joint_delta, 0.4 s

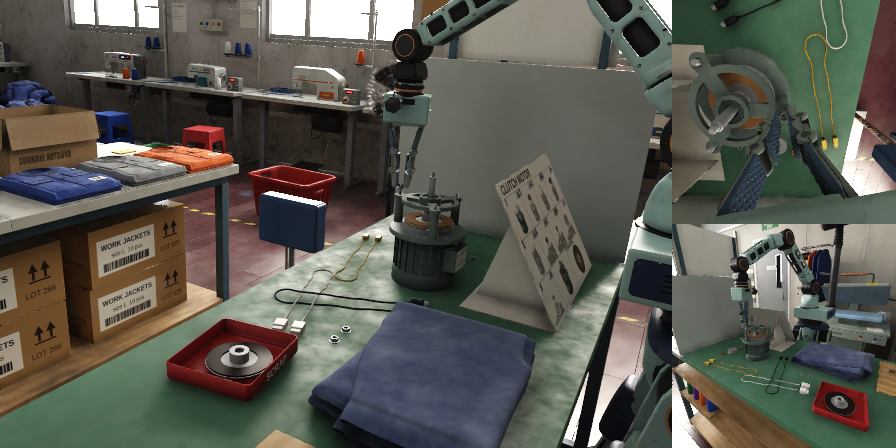R joints 18 38 10 84 -8 58 -113, 581 -109 224, 0 0 -100, 96 29 0, 12. Torso joints 439. Base. Camera 64 1067 520, 48 -82 -31, -86 -51 5

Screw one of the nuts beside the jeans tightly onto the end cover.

R499507499503499490502488 B500500500
